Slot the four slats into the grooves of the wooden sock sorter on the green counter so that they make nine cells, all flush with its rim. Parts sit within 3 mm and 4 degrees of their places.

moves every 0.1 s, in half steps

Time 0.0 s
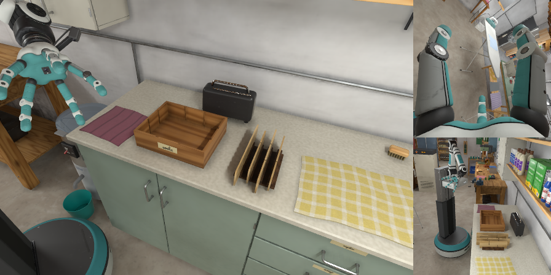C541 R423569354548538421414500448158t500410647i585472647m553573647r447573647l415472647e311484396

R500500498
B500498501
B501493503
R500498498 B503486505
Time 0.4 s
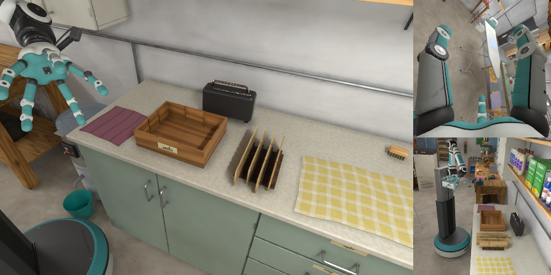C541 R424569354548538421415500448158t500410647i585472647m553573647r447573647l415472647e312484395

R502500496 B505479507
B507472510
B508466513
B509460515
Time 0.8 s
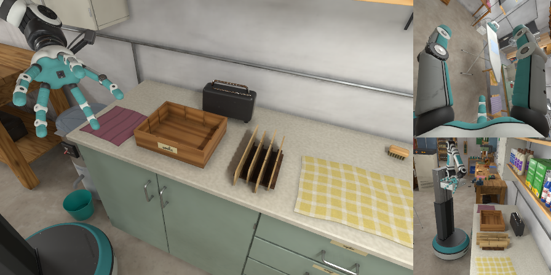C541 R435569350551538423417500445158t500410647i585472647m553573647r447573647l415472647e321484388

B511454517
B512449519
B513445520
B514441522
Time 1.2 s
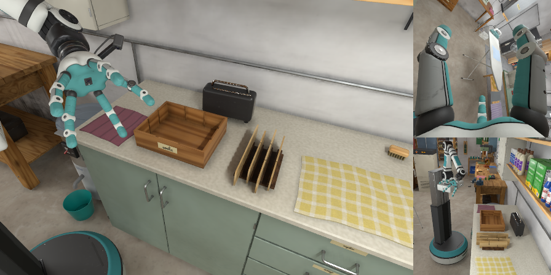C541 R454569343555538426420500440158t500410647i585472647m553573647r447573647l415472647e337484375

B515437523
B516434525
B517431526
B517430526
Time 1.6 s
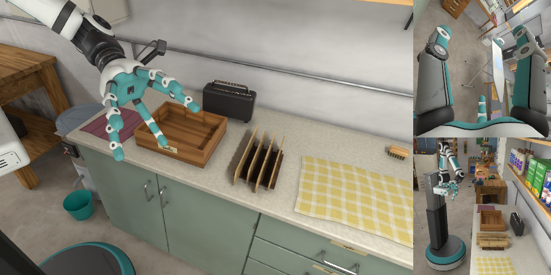C541 R480569336561538430425500434158t500410647i585472647m553573647r447573647l415472647e360484360

B517429526
B517429526
B517429526
B517431526
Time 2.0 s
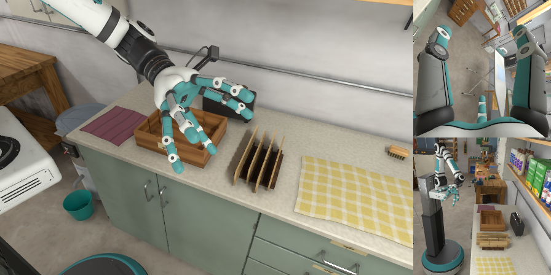C541 R507569331566538435430500429158t500410647i585472647m553573647r447573647l415472647e386484345

B517433525
B516435524
B515438523
B514443521
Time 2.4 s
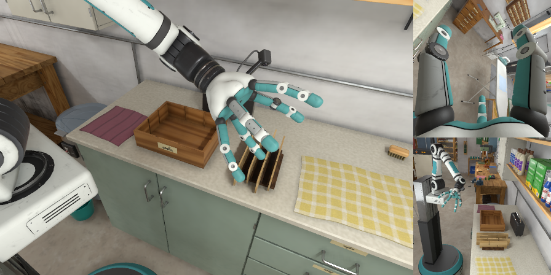C541 R533569328570539440435500424158t500410647i585472647m553573647r447573647l415472647e411484334

B512447520
B511452518
B510457516
B509463514
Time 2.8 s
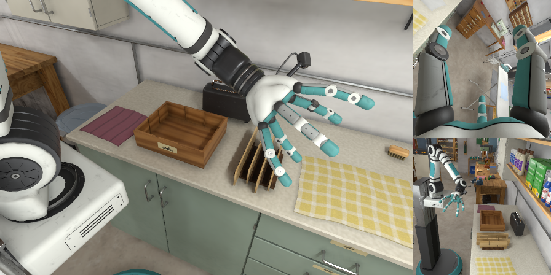C541 R551569327573539444439500421158t500410647i585472647m553573647r447573647l415472647e430484326

B507469512
B505475509
B504482506
B503489504
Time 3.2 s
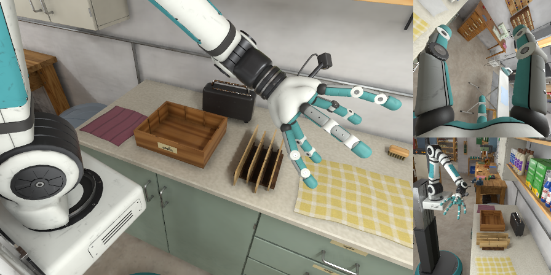C541 R560569327575539446441500419158t500410647i585472647m553573647r447573647l415472647e440484322

hold
hold
hold
hold
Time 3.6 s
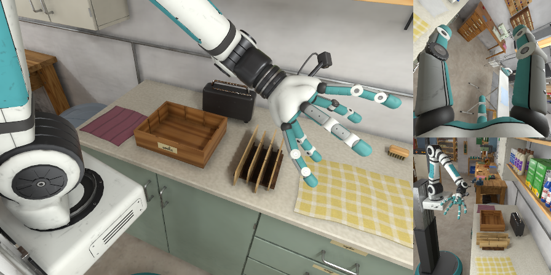C541 R560569328575538446441500419158t500410647i585472647m553573647r447573647l415472647e441484322

hold
Rt500497499i503499499m499499500r501499500l502501500
Rt500483490i514496492m499499499r504495501l502501499
Rt500476485i515495492m499498500r505493503
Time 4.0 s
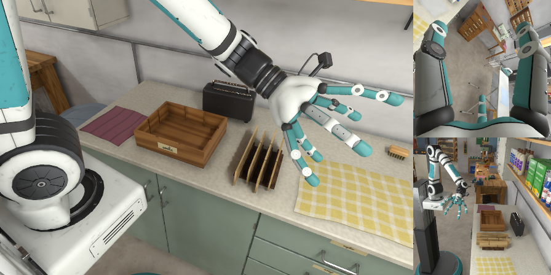C541 R560569327575538446441500419158t500399641i593470643m552571646r450569647l417473646e441484322

Rt500477483i514495491m498497500r506492502l504501500
Ri512496491m498497500r505493501
Ri510497491
Ri509497493r503495500
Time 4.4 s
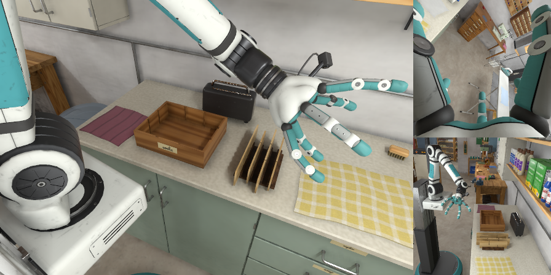C541 R560569327575538446441500419158t500382627i608465632m549568647r456561649l420474647e441484322

Rr504495500
Rr504495500
Rr504495499
Rr503495499
Rr503495499
Rr503495499
Rr503496499
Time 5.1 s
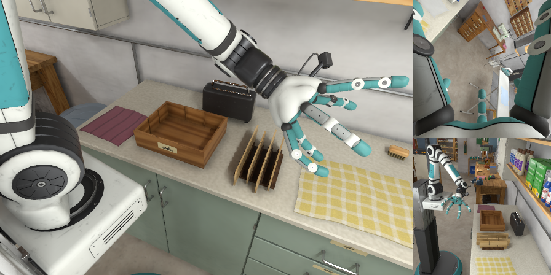C541 R560569327575538446441500419158t500381627i612463629m549568646r463550648l420474647e441484322

hold
hold
hold
R498498498
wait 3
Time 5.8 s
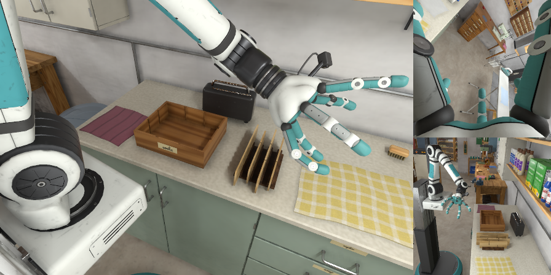C541 R560569327575538446441500419158t500381627i612463629m549568646r464549647l420474647e441484322

R504506506504502502500
R506516518508506504500
R508530536512512510500
R512544554518516514500
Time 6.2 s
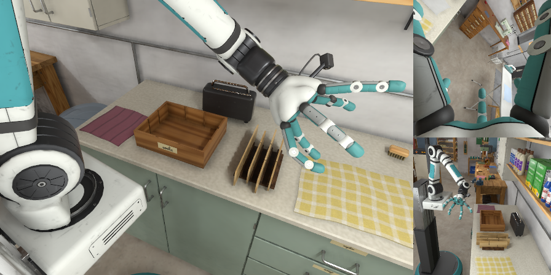C541 R560571330572542445439502421158t500381627i612463629m549568646r464549647l420474647e445485325

R515556568524520516500
R517564576528522518500
R517568578528522520500
R517568578530522520500
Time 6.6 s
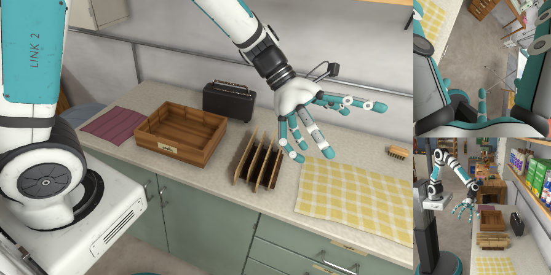C541 R564587348555563445425507434158t500381627i612463629m549568646r465549647l420474647e459490335

R515570578532522520500
R513570578532520518500
R513570576532520518500
R513570576532518520500
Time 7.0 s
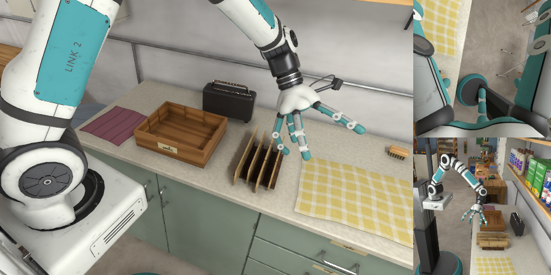C541 R566603366536581454414508449158t500381627i612463629m549568646r465549647l420474647e472498345

R513570578534518520500
R511572578536518518500
R511572578536518518500
R511572578536518518500
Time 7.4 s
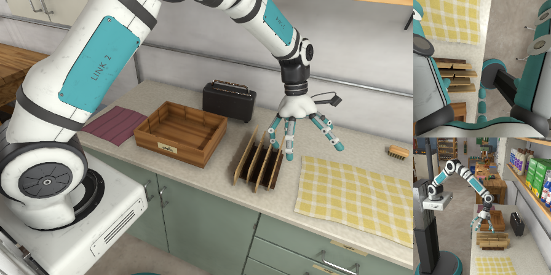C541 R569619384517594472407506463158t500381627i612463629m549568646r465549647l420474647e484509352

R509574578534516516500
R509574576534514516500
R509572572530512514500
R507570564524510510500
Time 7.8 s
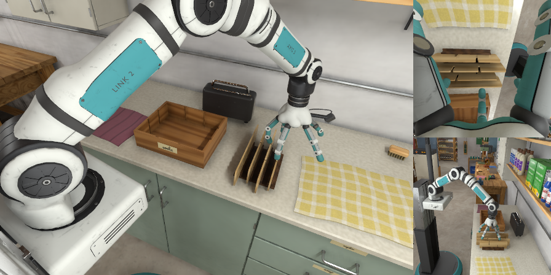C541 R570636402503600493403501475158t500381627i612463629m549568646r465549647l420474647e494523358

R504562552514506506500
R504550538508504502500
R502532526
R500518514
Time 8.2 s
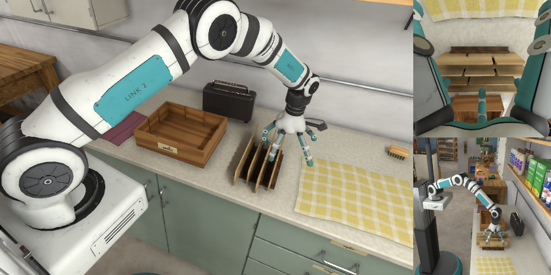C541 R571647411499600500402499478158t500381627i612463629m549568646r465549647l420474647e498533362

R498508506
hold
hold
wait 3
R498496498
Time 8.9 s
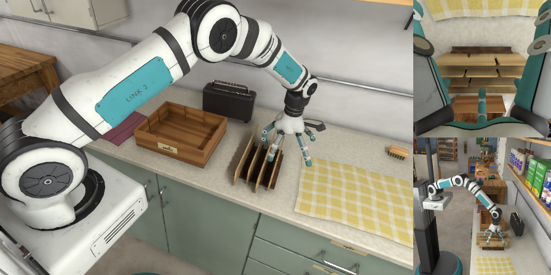C541 R571648412500600500402500478158t500381627i612463629m549568646r465549647l420474647e499534363

hold
hold
hold
R498502498
R498508498
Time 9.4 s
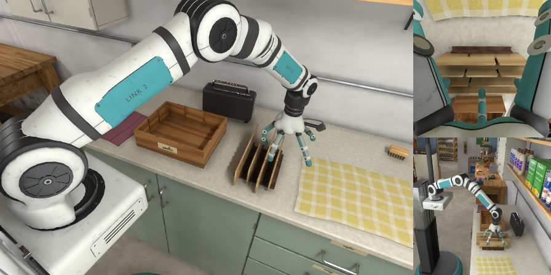C541 R571648412500600500402500478158t500381627i612463629m549568646r465549647l420474647e498534363

R496518500
R496526502
R496532500
R496534500
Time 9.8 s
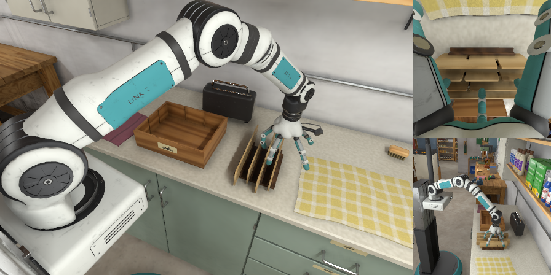C541 R571654413500600500402500478158t500381627i612463629m549568646r465549647l420474647e500537364

R494532500
R492528500
R494516502
R494508502
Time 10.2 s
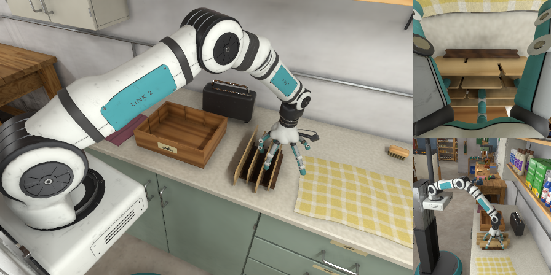C541 R570660413500600500402500478158t500381627i612463629m549568646r465549647l420474647e500540365

hold
R496498498500502500500
hold
R498498498
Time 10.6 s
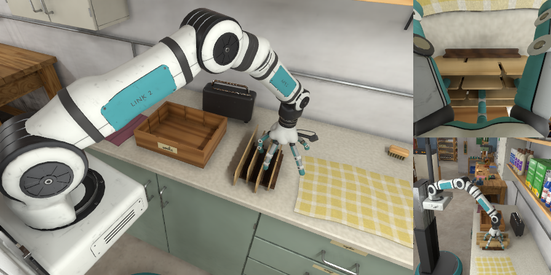C541 R570660413500600500402500479158t500381627i612463629m549568646r465549647l420474647e500540365

Rr507491500
Rr507490501
Rr507490501
Rr507491501
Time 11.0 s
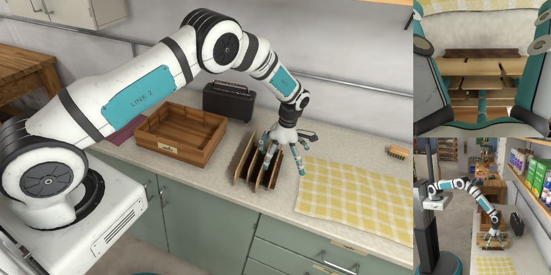C541 R570660413500600500402500479153t500381627i612463629m549568646r470541648l420474647e500540365

Rr507490500
Rr508490499
Rm499501500r508489498l499501500
Rm497502500l498502500
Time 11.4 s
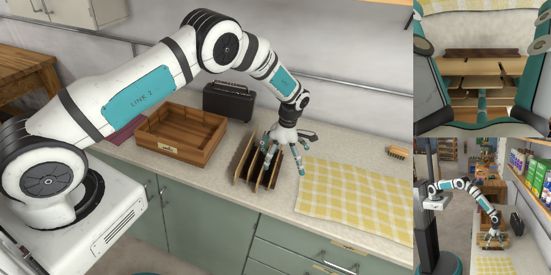C541 R570660413500600500402500479148t500381627i612463629m551566647r475535649l421473647e500540365

Rm496504500l497504500
Rm494505500l496506499
Rm494507500l495507499
hold
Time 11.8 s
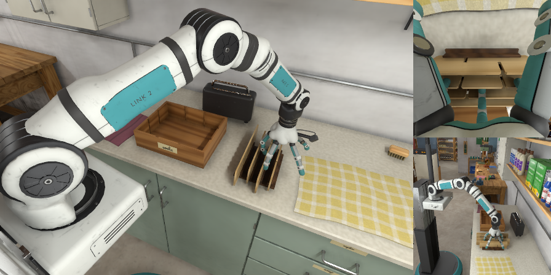C541 R570660413500600500402500479149t500381627i612463629m549568647r474536649l420474647e500540365

hold
R498490498
R498478498
R500454498
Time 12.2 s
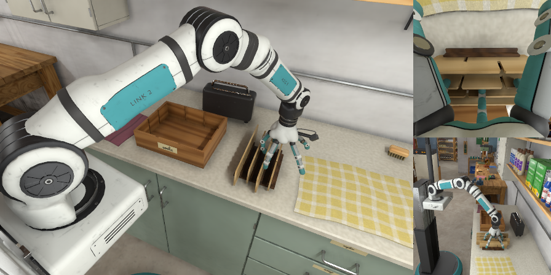C541 R570659413500600500402500479150t500381627i612463629m548569647r473537650l419475647e500539365

R498430498
R494410500500502500500
R484404502500506500500
R464418506502516500500
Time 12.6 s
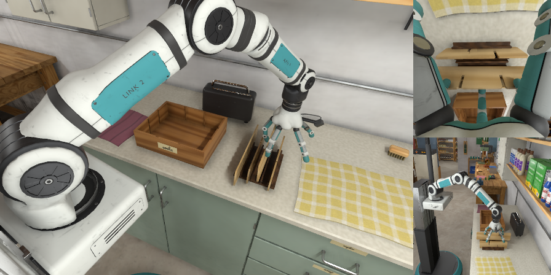C541 R569644413500600500402500480150t500381627i612463629m548569647r473537650l419475647e495529362

R440442509502526500500
R414470517502538500500
R394488523502548500500
R382500525502552502500
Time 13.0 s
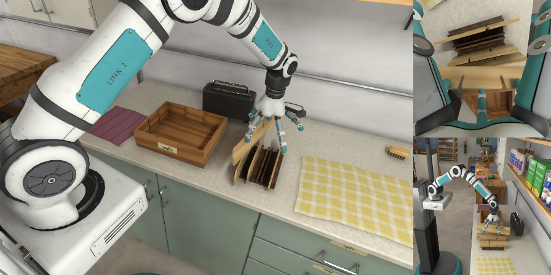C541 R551634417501600502400501508150t500381627i612463629m548569647r473537650l419475647e485516361

R378502525502554502500
R376504527504554502500
R376504527504554502500
R376506529504554502500
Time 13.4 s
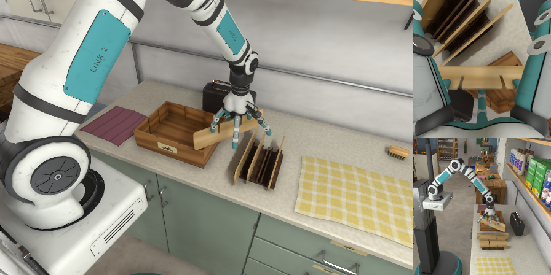C541 R525635423502600504412500547150t500381627i612463629m548569647r473537650l419475647e472507362

R374506531504554502500
R374504533504554504500
R374504535504554504500
R376504537504554504500
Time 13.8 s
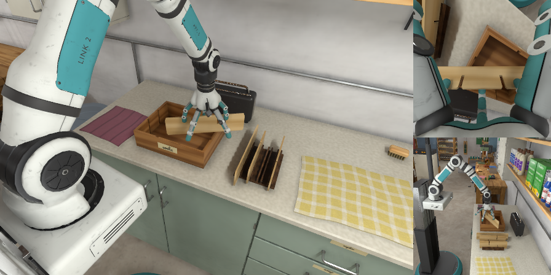C541 R497637431503600506438497578150t500381627i612463629m548569647r473537650l419475647e459502365

R378506537504554504500
R388504533504550504500
R406502531504542504500
R434500521504530504500
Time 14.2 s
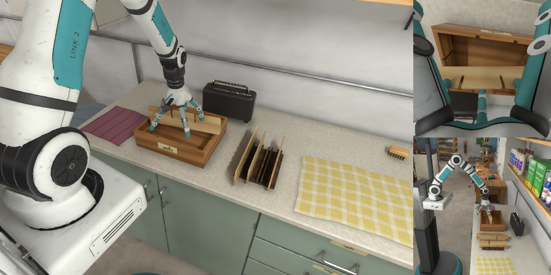C541 R473638439503600507470494595150t500381627i612463629m548569647r473537650l419475647e449501368

R460500512504518504500
R482498504502508502500
hold
hold
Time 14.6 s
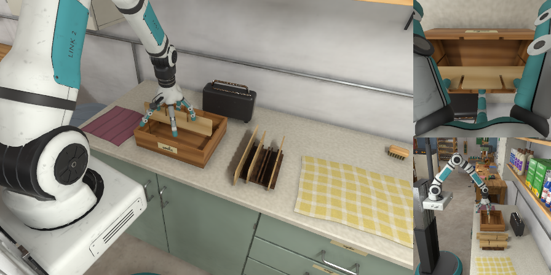C541 R467638441503600508478493597150t500381627i612463629m548569647r473537650l419475647e447501369

hold
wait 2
R502498496
R504498496
hold
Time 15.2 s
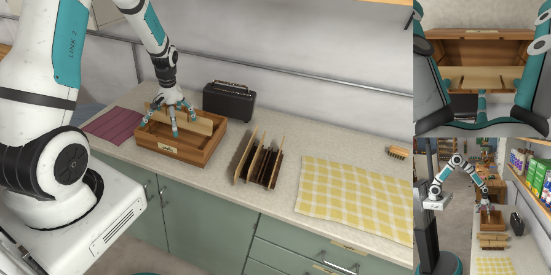C541 R468638441503600508478493597150t500381627i612463629m548569647r473537650l419475647e447501369

hold
hold
R498504498500502502500
R496512500
R498516500
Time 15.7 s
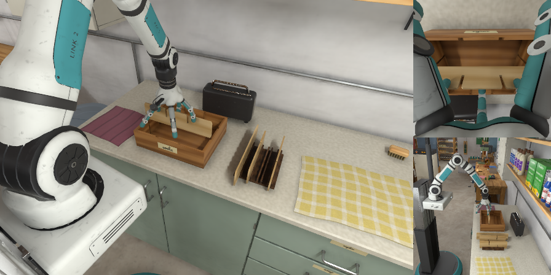C541 R467640441502600508479493598150t500381627i612463629m548569647r473537650l419475647e447502370

R502516498500500502500
R504512496502500504500
R506510494504500506500
R506508494
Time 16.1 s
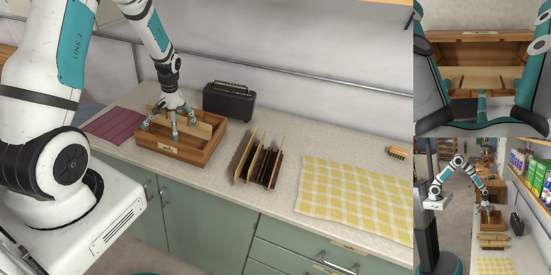C541 R468644441499600509479491597150t500381627i612463629m548569647r473537650l419475647e449504371

R506510494502500502500
R502518496500500498500
R498528498498500494500
R496538500498500492500
